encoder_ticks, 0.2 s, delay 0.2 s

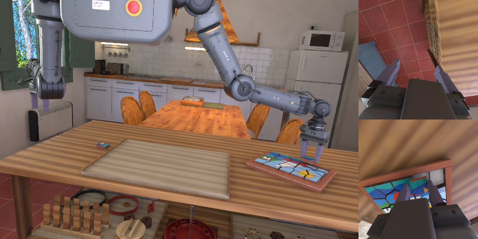R joints 9 28 76 56 25 -84 -57, 136 -778 63, 0 0 -100, -73 -69 0, 47. L joints 5 4 35 97 3 -104 -72, 389 494 133, 0 0 -100, -57 -82 0, 94. Torso joints 596. Base. Camera -872 -200 423, 97 -1 -23, 0 -100 7
2151,2361,2918,2683,2335,1089,1404,47,2109,2096,2442,3152,2077,865,1232,94,596,0,0,2048

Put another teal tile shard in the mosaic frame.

2156,2382,2931,2647,2336,1107,1419,43,2108,2096,2441,3152,2077,865,1232,94,596,0,0,2048
